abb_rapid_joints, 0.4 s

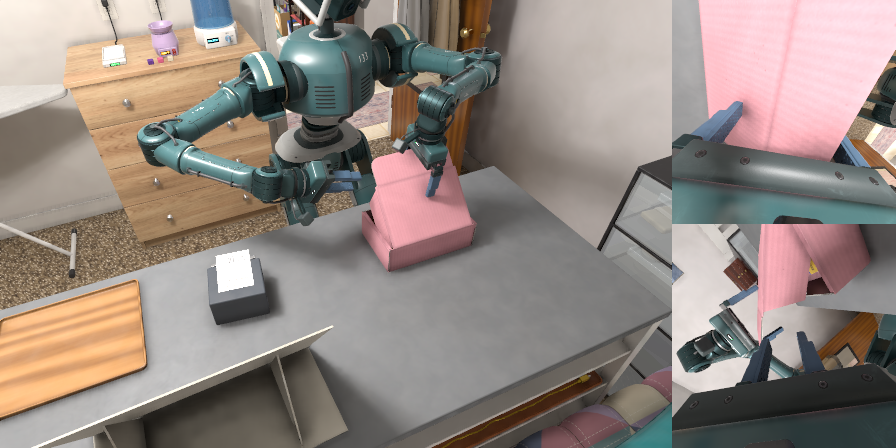R joints 78 71 -84 110 156 -48 36, 423 -144 185, 6 96 -28, -46 -23 -86, 36. L joints 99 13 -88 77 106 -101 -30, 462 22 169, -17 2 -99, -98 11 17, 110. Torso joints 366. Base. Camera 1166 -550 805, -67 33 -66, 46 89 -3
T_ROB_R: MoveAbsJ [78.0,71.3,-84.5,110.4,155.9,-48.2,36.0], vmax, fine, tool0;
T_ROB_R: g_MoveTo 36.3;
T_ROB_L: MoveAbsJ [99.0,12.9,-87.8,77.1,106.2,-101.4,-30.4], vmax, fine, tool0;
T_ROB_L: g_MoveTo 110.0;
Set_torso [365.6];
Set_base [0.0,0.0,0.0];

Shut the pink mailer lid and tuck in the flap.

T_ROB_R: MoveAbsJ [55.8,64.8,-62.6,102.4,163.4,-57.3,36.8], vmax, fine, tool0;
T_ROB_R: g_MoveTo 38.1;
T_ROB_L: MoveAbsJ [99.0,12.8,-87.8,77.0,106.3,-101.5,-30.4], vmax, fine, tool0;
